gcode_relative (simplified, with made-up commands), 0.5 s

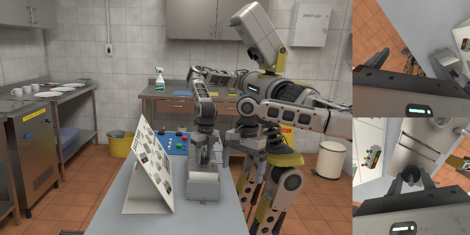R 358 129 154, 0 0 -100, -90 -43 0, 46. L 310 380 233, 1 0 -100, 55 -84 0, 110. Base. Camera 629 1033 607, -16 -94 -29, -99 16 2

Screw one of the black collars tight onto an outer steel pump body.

T1 G91 G1 X0.0 Y0.1 Z0.0 A-0.3 B0.2 C-0.7 S60.8
